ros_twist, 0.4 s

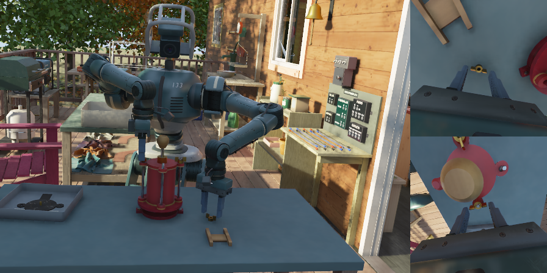R 522 45 202, 0 0 -100, 96 29 0, 45. L 509 286 32, 0 0 -100, -40 -92 0, 48. Base. Camera 1737 418 587, -96 -14 -24, -16 98 7

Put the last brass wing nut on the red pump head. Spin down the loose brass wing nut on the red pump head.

right_twist: {linear: {x: -0.024, y: -0.050, z: 0.000}, angular: {x: 0.00, y: 0.00, z: 0.00}}
right_gripper: {position: 0.045}
left_twist: {linear: {x: -0.001, y: 0.000, z: -0.020}, angular: {x: 0.00, y: 0.00, z: 0.00}}
left_gripper: {position: 0.008}
cmd_vel: {linear: {x: 0.000, y: 0.000}, angular: {z: 0.000}}
